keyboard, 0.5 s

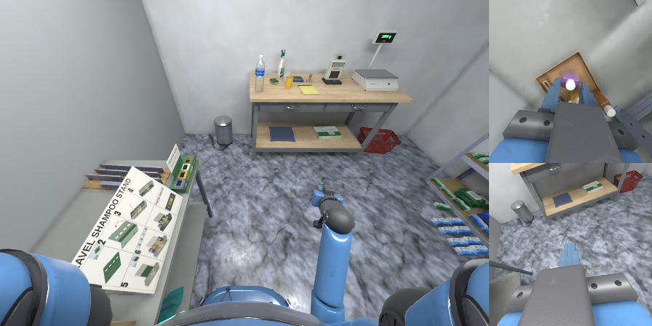R 311 571 381, 19 53 83, 97 0 -23, 0. L -798 687 41, 21 97 16, 60 0 -80, 38. Base. Camera 1601, 0 74 68, 100 0 0

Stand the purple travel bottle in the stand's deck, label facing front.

L> f5 x24
